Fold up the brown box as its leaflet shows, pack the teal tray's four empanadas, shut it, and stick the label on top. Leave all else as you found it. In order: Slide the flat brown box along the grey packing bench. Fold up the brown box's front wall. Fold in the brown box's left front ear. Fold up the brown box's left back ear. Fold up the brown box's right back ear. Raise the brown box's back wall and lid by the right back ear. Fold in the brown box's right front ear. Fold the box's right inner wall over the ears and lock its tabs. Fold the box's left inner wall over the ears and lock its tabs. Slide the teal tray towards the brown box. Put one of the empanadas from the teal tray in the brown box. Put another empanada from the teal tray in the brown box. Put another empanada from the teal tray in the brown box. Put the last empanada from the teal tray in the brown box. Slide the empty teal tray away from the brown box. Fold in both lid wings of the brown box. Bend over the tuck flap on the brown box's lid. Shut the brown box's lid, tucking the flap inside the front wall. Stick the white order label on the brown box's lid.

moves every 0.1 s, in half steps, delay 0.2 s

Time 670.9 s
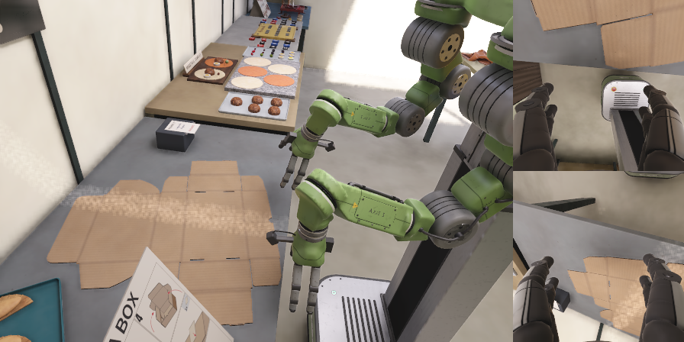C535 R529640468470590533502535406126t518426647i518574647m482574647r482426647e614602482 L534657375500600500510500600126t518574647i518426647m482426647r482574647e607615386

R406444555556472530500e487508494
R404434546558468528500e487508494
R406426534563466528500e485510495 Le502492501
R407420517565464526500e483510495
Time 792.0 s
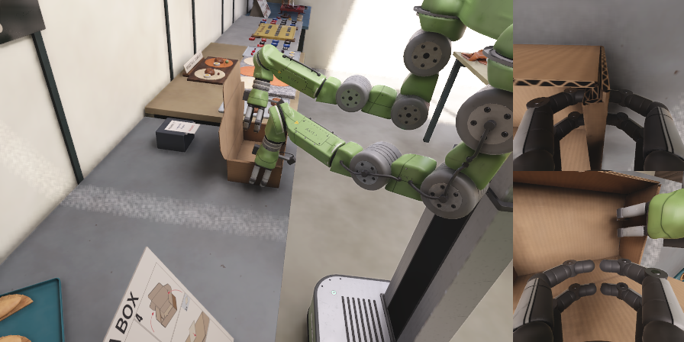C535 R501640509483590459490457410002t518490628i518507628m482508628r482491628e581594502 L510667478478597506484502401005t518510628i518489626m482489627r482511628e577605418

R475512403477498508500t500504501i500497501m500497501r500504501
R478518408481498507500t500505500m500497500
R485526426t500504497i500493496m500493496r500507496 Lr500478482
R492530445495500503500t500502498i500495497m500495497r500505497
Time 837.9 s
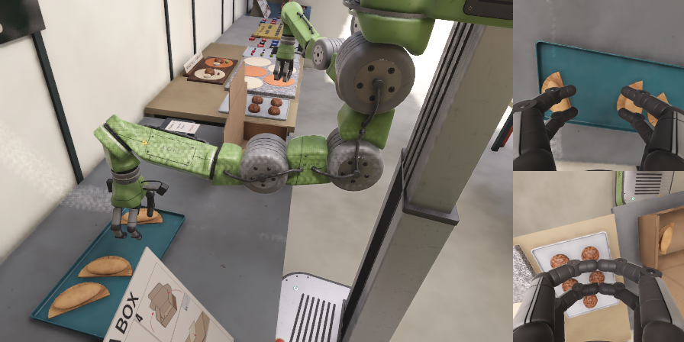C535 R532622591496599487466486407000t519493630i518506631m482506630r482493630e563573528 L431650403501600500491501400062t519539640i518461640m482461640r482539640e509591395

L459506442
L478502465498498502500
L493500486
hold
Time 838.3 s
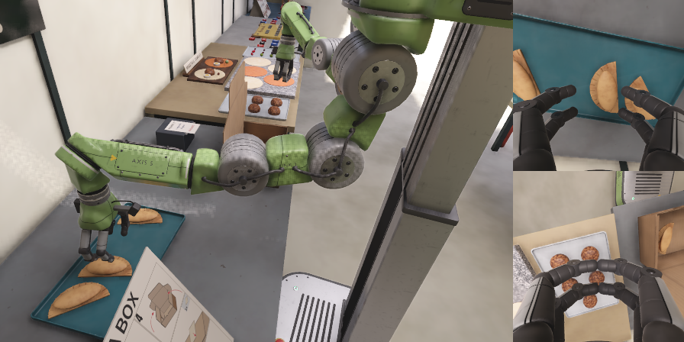C535 R532622591496599487466486407000t519493630i518506631m482506630r482493630e563573528 L420652389501600501492501400062t519539640i518461640m482461640r482539640e498589389

hold
L498518496500494502500
L496538492500486502500
L497550490500480500500
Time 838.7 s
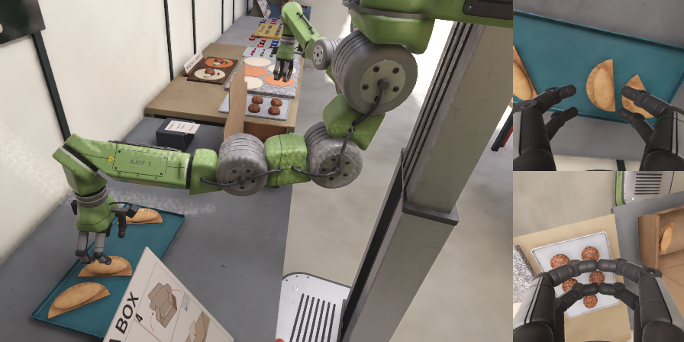C535 R532622591496599487466486407000t519493630i518506631m482506630r482493630e563573528 L420652388500600500493500400062t519539640i518461640m482461640r482539640e497589389

L497548490500482500500
L496542494500488500500
L500538496
L502530500
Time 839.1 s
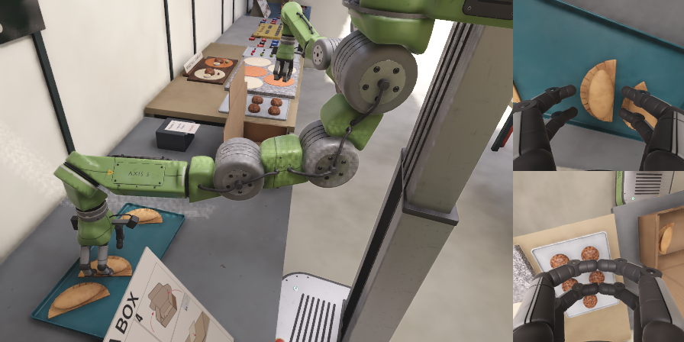C535 R532622591496599487466486407000t519493630i518506631m482506630r482493630e563573528 L419662386501600500505500400062t519539640i518461640m482461640r482539640e496591388

L504524498t500498497i500503496m500503496r500498496
L502516500t500497499i500503500m500503500r500498500
L502520500t500494498i500507499m500507499r500493499
L502520500t500494499i500507500m500507500r500493500
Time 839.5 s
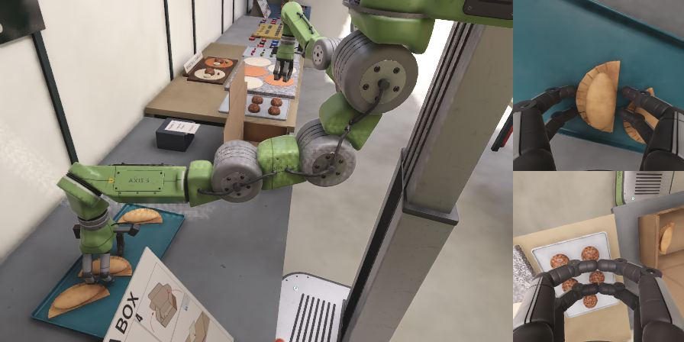C535 R533622591496599487466486407000t519493630i518506631m482506630r482493630e563573528 L419668386500600500506500400060t519538639i518463638m482462638r482538638e495593388

L504524498
L504526498
Li500503500m500502500r500497500
hold
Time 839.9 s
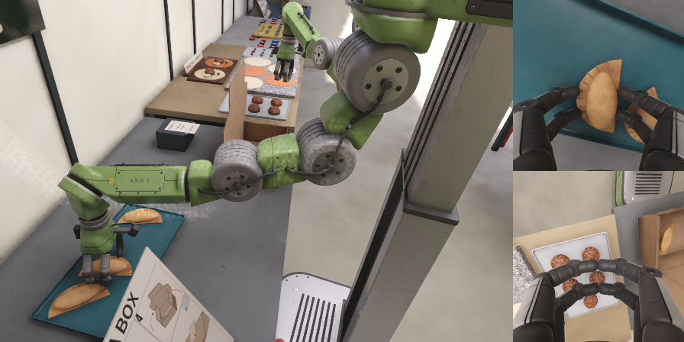C535 R533622591495599487466486407000t519493630i518506631m482506630r482493630e563573528 L418668387499600500506500400049t519533637i518467637m482468637r482533637e494593388

Lt500499499i500502499m500502499r500497499
hold
Lt500498498i500503498m500503498r500497498
hold
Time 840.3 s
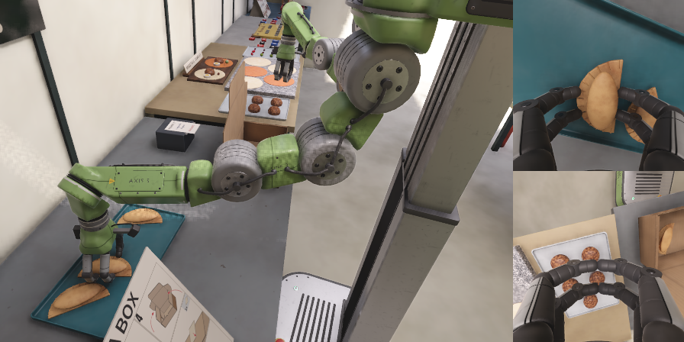C535 R533622591496599487466486407000t519493630i518506631m482506630r482493630e563573528 L418668387499600500506500400048t519533636i518468636m482468636r482532636e494593388

hold
hold
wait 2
L508520496504500498500t500498499i500503499m500503499r500496499
L508522494508500498500
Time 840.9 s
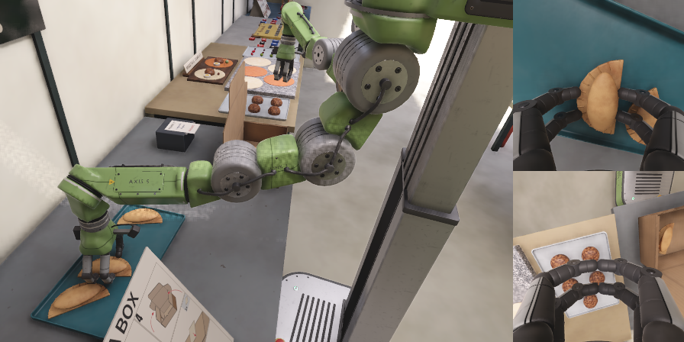C535 R533622591496599487466486407000t519493630i518506631m482506630r482493630e563573528 L418669387499600500506500400048t519532634i518469634m482469635r482532634e494593388

L506520496512500499500
L508518498512500499500
L508516500512500499500
L508516502510502499500
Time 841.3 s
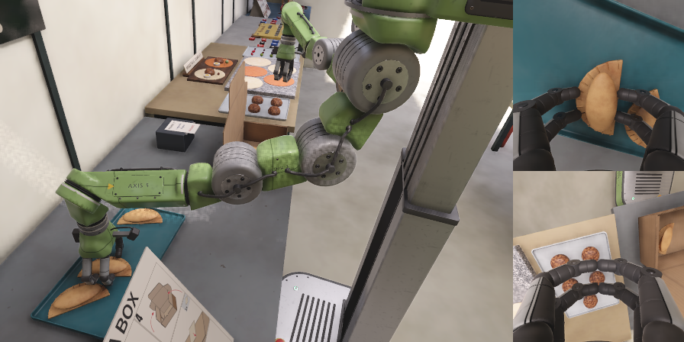C535 R533622591496599487466486407000t519493630i518506631m482506630r482493630e563573528 L418669386499600505507505400047t519531632i518468634m482468634r482530632e494593387

L508516502510502499500t500498499i500503498m500503498r500497500
L506514502508500498500
L506506498502500498500
L506494496492500498500
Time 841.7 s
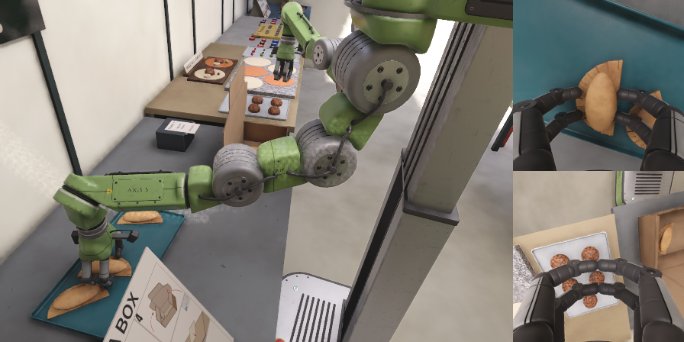C535 R533622591496599487466486407000t519493630i518506631m482506630r482493630e563573528 L418669386498599510506510401044t519530631i518470633m482470633r482529632e495593385

L506488498486500497500
L504482502484500497500
Lt500493498i500507497m500507496r500493496
L502492502496500500500i500507497
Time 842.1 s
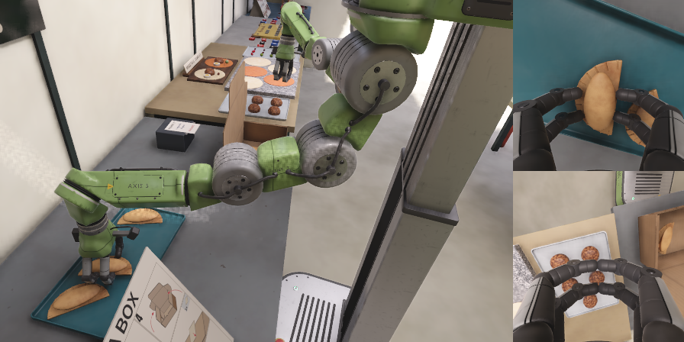C535 R532622591496599487466486407000t519493630i518506631m482506630r482493630e563573528 L419668386499600505506505400043t519530631i518471632m482471632r482528632e495593387

Lm500506497
Lr500496498
L502502498
L502500500496500500500
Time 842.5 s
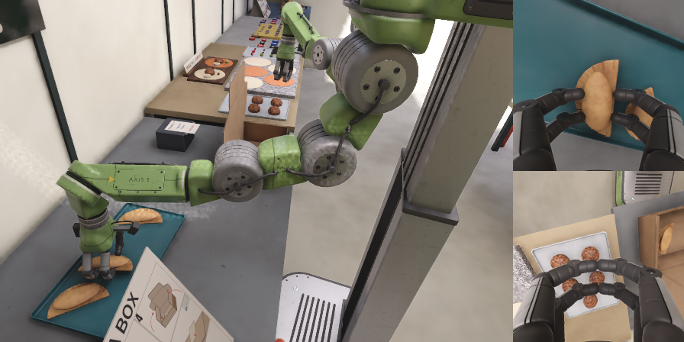C535 R533622591496599487466486407000t519493630i518506631m482506630r482493630e563573528 L419666387500600500506500400036t519527631i518474630m482474630r482525630e495592388

L502492504486500499500m500504500
L501484510476500499500
L501480514468500498500
L501478516462500498500
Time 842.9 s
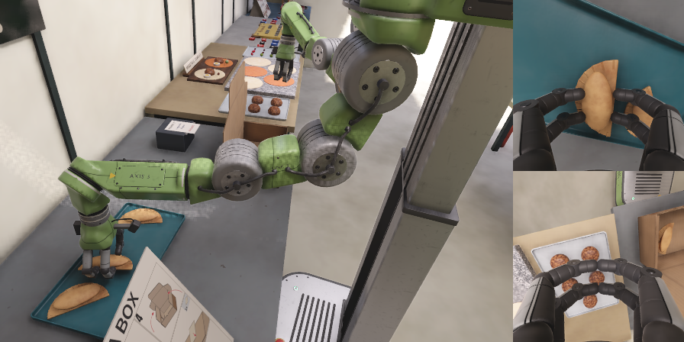C535 R532622591496599487466486407000t519493630i518506631m482506630r482493630e563573528 L419665387501600495506494400035t519526631i518475630m482475630r482525630e495592389

L499476520460500498500
L499476522460500498500t500496499i500504500m500504499r500495499
L501480520464500498500
L501486518466500498500
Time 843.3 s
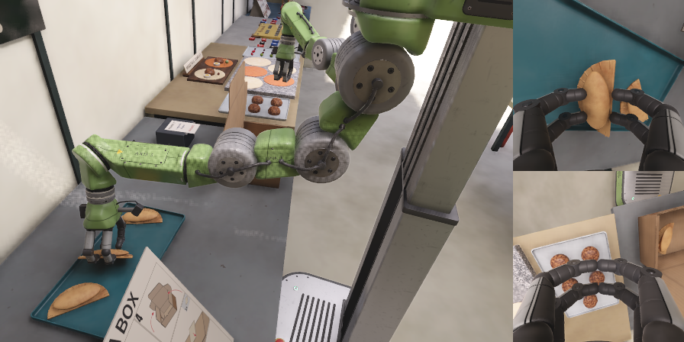C535 R532622591496599487466486407000t519493630i518506631m482506630r482493630e563573528 L419661390502595469506469405031t519524630i518477629m482477630r482524630e493590397

L501490520470500498500
L501494520474500498500t500497499i500504499m500503499r500497500
L501498520478500499500t500497499i500504498m500503499r500497500
L501500516482500499500t500498500i500503499r500497500
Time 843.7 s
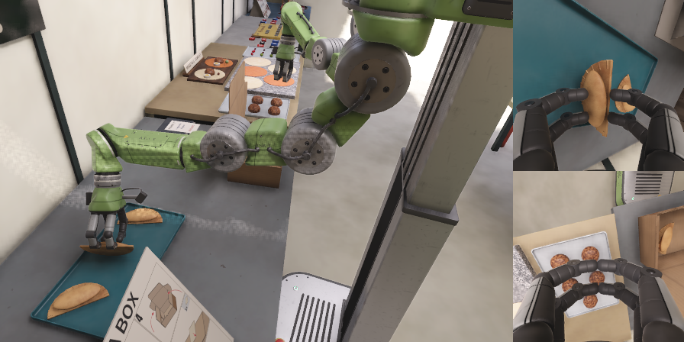C535 R532622591496599487466486407000t519493630i518506631m482506630r482493630e563573528 L418658393503586450505449414027t519521630i518479630m482479629r482521629e489587405

L502496506490500499500t500500501i500500499m500499501r500500499
L502496496500500500500t500504501i500495501m500495502r500504501
L503498490514500501500t500506501i500493502m500493502r500506501
L503502490528500502500r500506502
